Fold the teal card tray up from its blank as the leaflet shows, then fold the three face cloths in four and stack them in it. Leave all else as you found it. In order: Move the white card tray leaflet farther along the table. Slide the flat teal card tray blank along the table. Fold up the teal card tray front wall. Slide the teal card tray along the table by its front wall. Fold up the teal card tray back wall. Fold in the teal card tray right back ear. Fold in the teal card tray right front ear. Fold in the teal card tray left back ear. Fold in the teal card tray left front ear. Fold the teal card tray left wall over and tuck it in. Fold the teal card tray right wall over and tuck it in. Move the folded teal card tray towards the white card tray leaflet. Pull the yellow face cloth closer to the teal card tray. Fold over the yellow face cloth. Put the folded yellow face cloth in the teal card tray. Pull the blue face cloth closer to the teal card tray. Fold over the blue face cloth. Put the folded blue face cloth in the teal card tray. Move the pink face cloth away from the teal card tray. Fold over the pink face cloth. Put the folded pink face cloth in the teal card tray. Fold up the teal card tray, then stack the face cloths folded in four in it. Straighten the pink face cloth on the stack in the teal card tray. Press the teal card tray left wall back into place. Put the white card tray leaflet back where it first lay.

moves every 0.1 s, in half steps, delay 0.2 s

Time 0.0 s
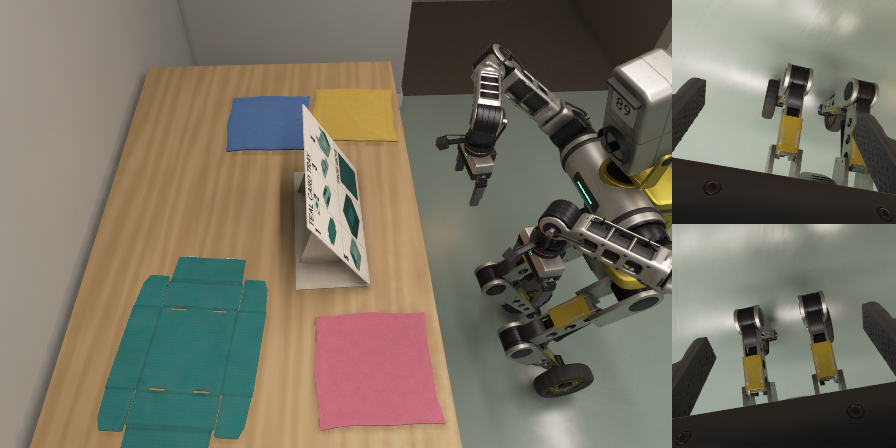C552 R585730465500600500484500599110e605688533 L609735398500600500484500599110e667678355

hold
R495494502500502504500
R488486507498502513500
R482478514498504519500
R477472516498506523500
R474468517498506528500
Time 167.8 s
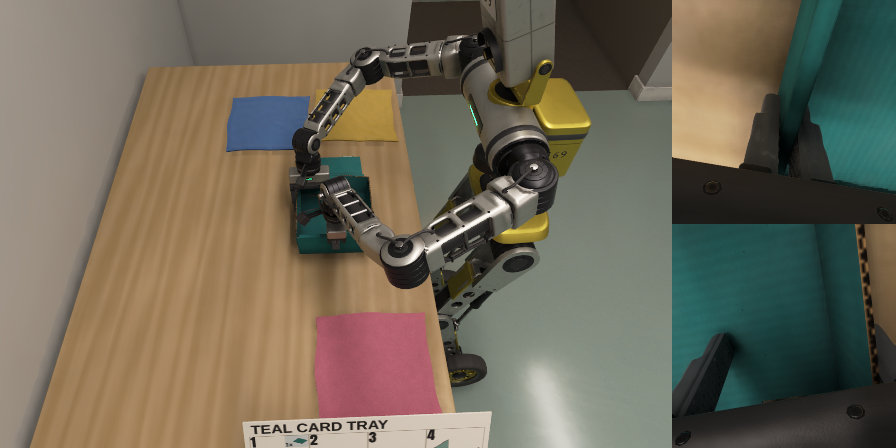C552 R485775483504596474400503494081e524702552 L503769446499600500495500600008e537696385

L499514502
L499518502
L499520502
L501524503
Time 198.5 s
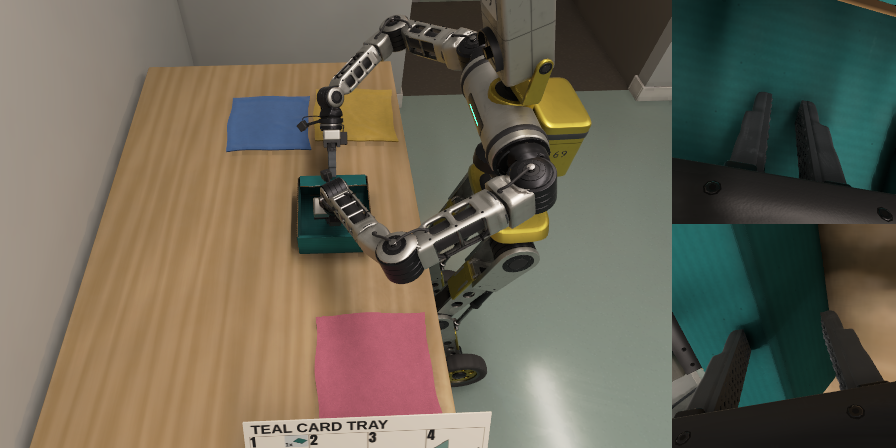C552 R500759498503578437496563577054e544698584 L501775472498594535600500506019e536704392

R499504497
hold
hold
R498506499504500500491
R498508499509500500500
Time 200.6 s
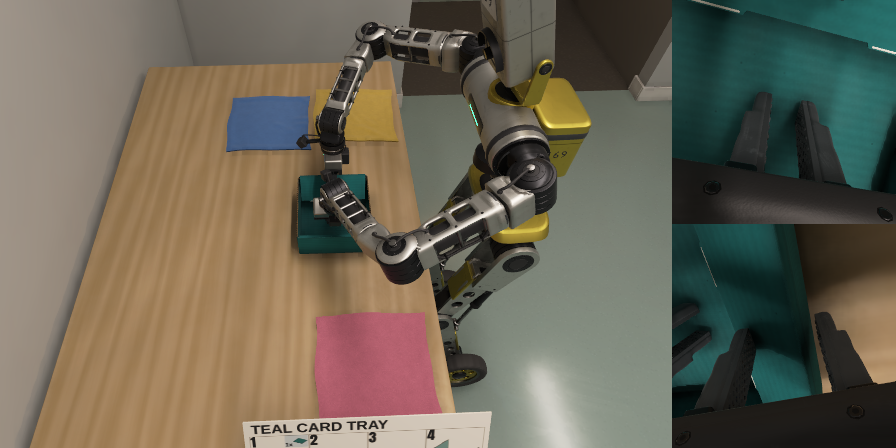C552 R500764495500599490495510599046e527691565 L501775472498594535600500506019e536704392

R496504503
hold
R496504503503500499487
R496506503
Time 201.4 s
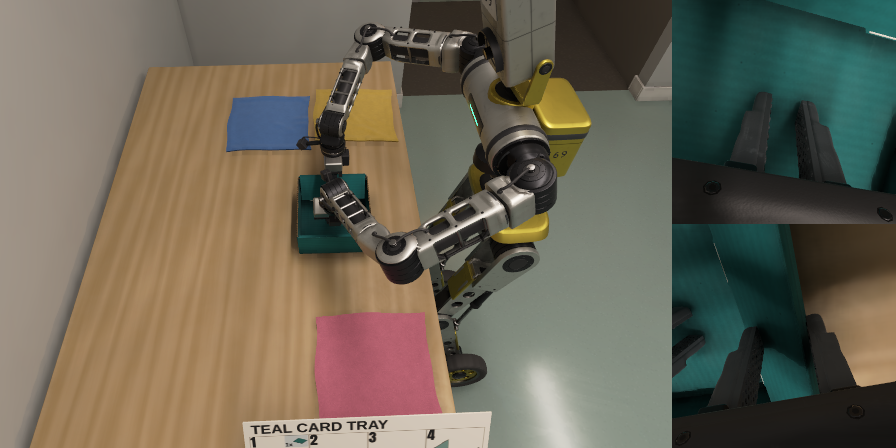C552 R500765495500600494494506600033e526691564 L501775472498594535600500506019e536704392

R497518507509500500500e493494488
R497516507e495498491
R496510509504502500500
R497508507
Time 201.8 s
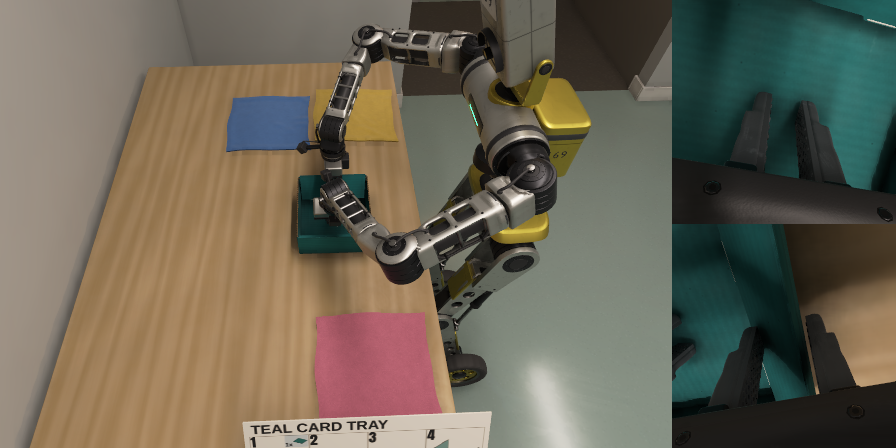C552 R500767496500600499494501600033e525691561 L501775472498594535600500506019e536704392

hold
hold
R497506505502500505487
R497506505501500512500
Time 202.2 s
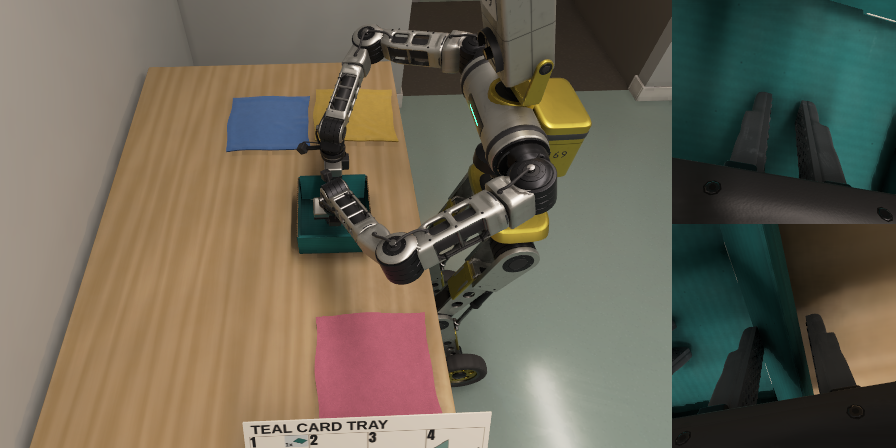C552 R500768497500600500495500600033e525691561 L501775472498594535600500506019e536704392

R497508507500500520500
R497508507501500525500
R497510507502500528500
R497510507501500527500
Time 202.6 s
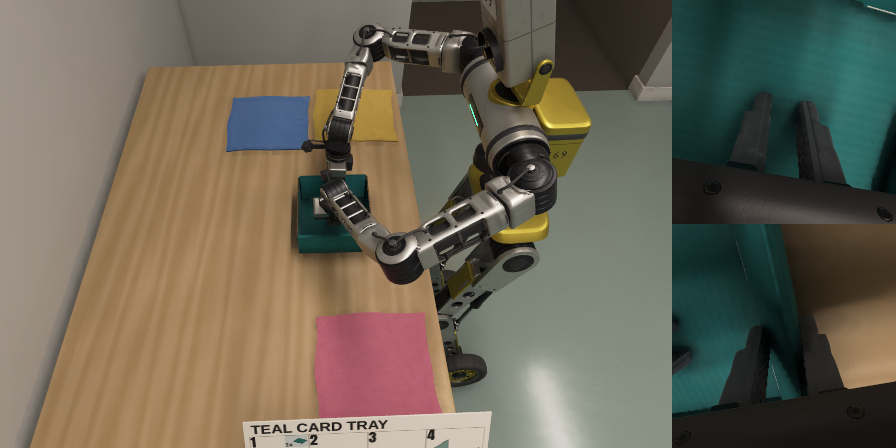C552 R500768497486599499495500600023e526691563 L501775472498594535600500506019e536704392

R497510507501500527500
R496512509501500527500
R496512509501500527500e506510507
R498512510501500527500
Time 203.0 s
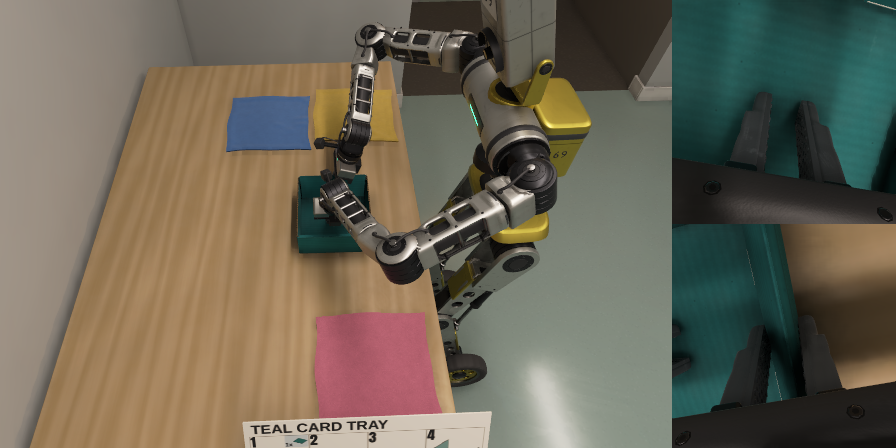C552 R500768497465594497494501600022e528693566 L501775472498593535600500506019e536704392

R498510510501502521500
R498510510503502512500
R498510510504502506500
hold
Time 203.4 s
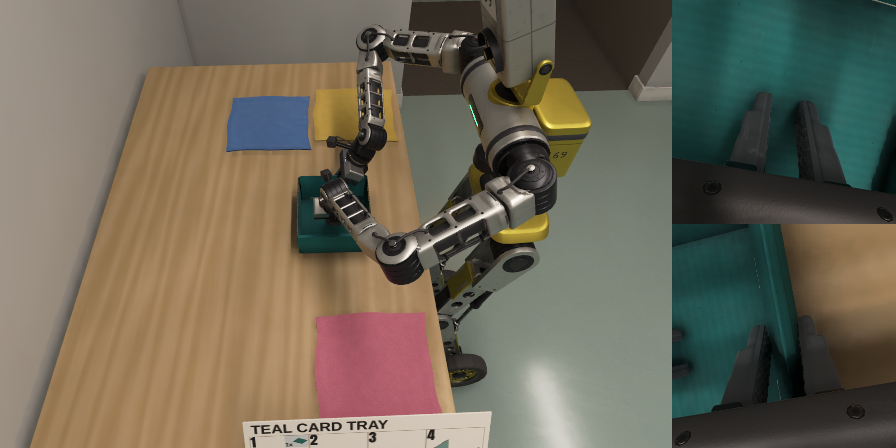C552 R500769497449586496494501600021e528696567 L501775472498593535600500506019e536704392

hold
hold
R497510507503500499479
hold
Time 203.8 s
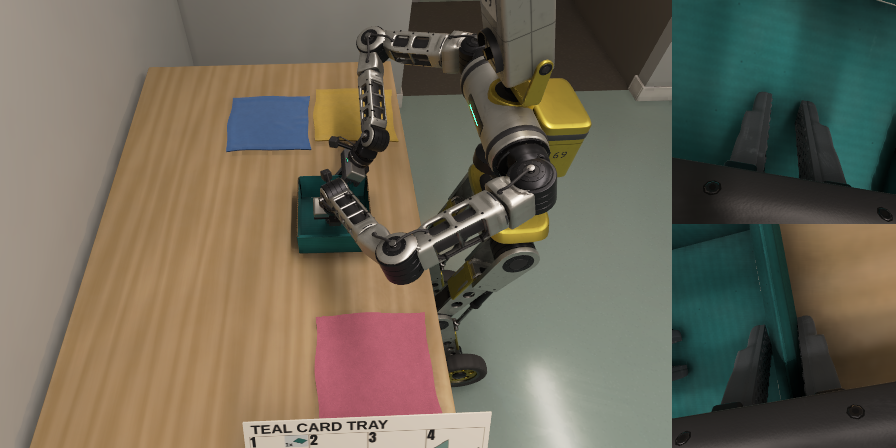C552 R500769497448586496494501600021e529696567 L501775472498593535600500506019e536704392

R498510510
R497510505
R497510505
R496512503
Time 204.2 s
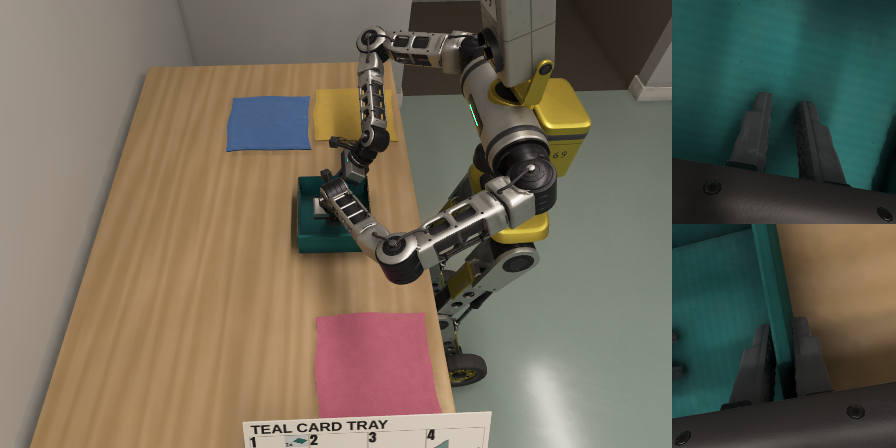C552 R500769498448585497495500600013e529696567 L501775472498594535600500506019e536704392

hold
hold
R497510501 L501526498
hold
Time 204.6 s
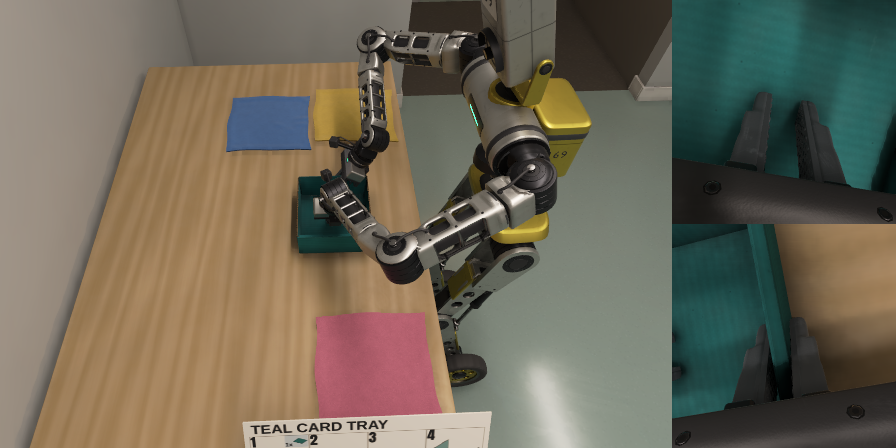C552 R500770498448585497495500600010e529696567 L501775472498594535600500506019e536704392

hold
hold
hold
hold
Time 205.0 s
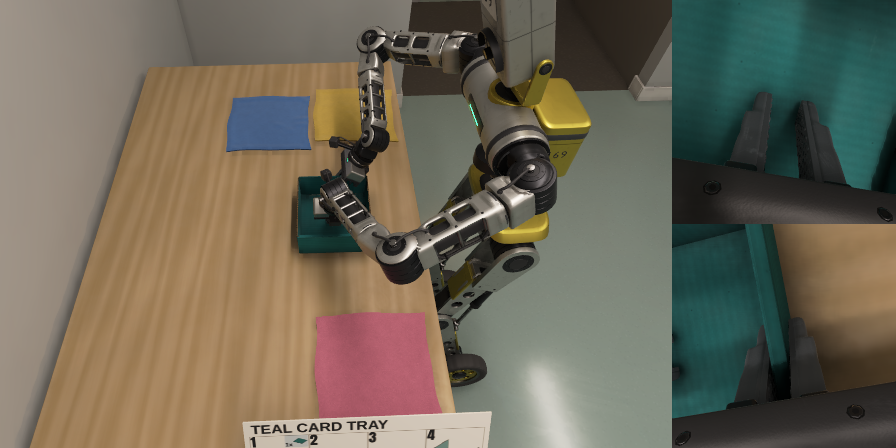C552 R500770498448585497495500600009e529696567 L501775472498594535600500506019e536704392

hold
hold
hold
hold
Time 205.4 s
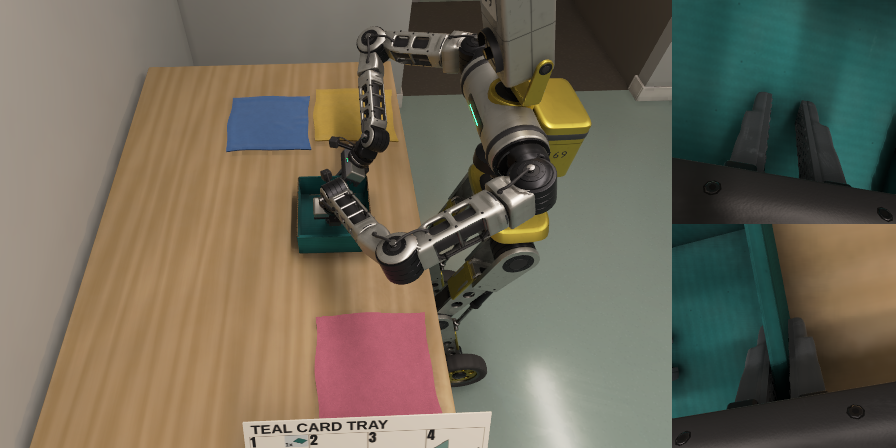C552 R500770498448585498495500600009e529696567 L501775472498594535600500506019e536704392

hold
R498512499499500497507
R497514501
R497520501
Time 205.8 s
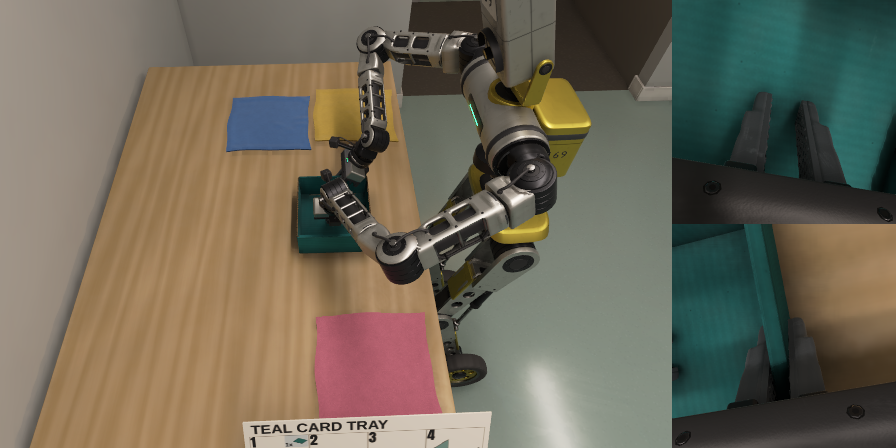C552 R500770498448585498495500600009e529696567 L501775472498594535600500506019e536704392

R496524503
R498524504
R498526504 L501528498
R499528506
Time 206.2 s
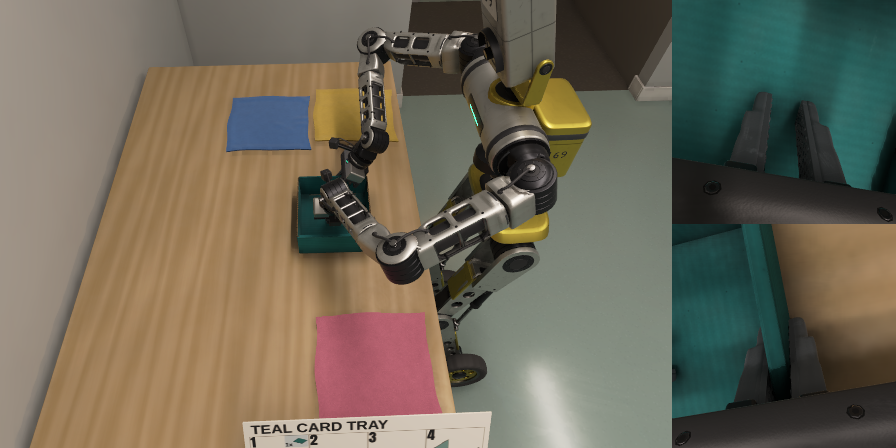C552 R500771498448585497495500600009e529697567 L501775472498593535600500506019e536704392

R499528506
R498530508
R498532508501498498500
R498536510
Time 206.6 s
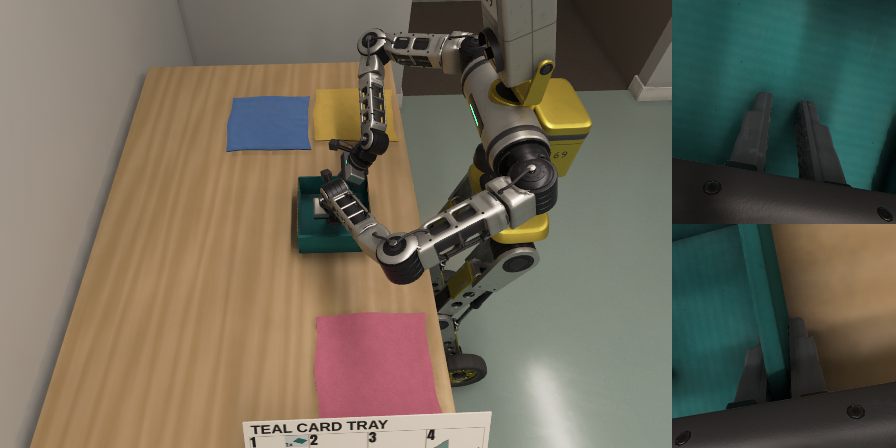C552 R500772498448586498495500600009e529698567 L501775472497593536600501506019e536704392

R498538510
R498538510
R497538512
R497538512e503512499
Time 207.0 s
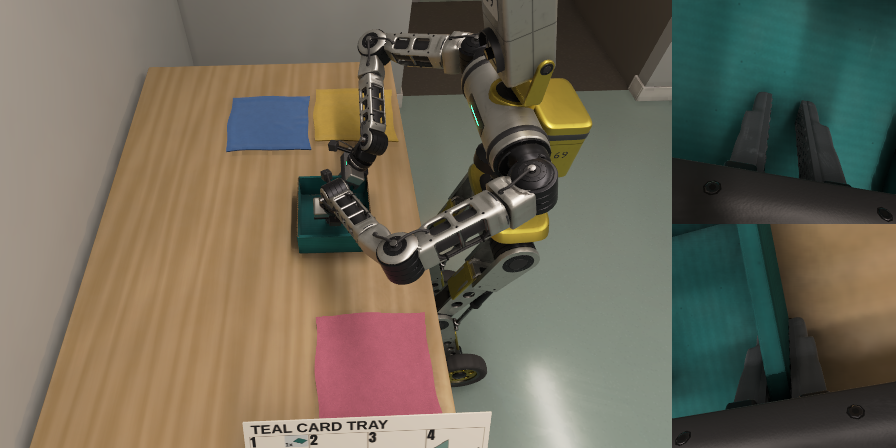C552 R500773498450586497495500600010e529698567 L501775472497593536600501506019e536704392

hold
hold
hold
hold
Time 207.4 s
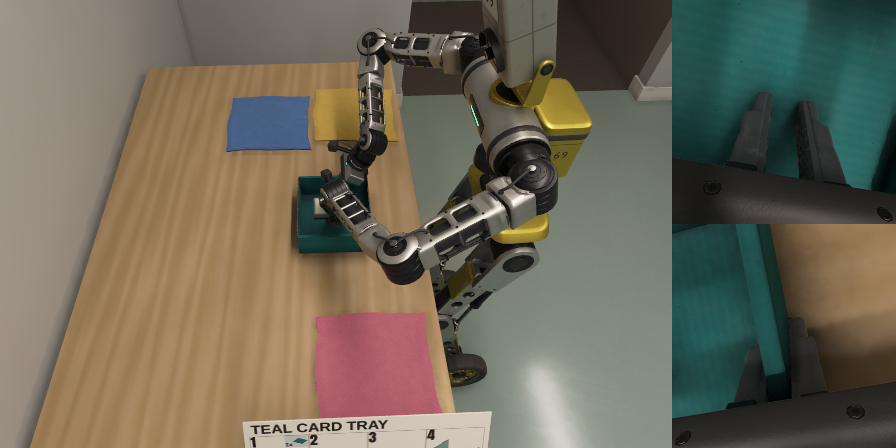C552 R500774498450587497495500600009e529698566 L501775472497593536600501506019e536704392

R496538509501498503508
hold
R494538508502498505508
R495538506
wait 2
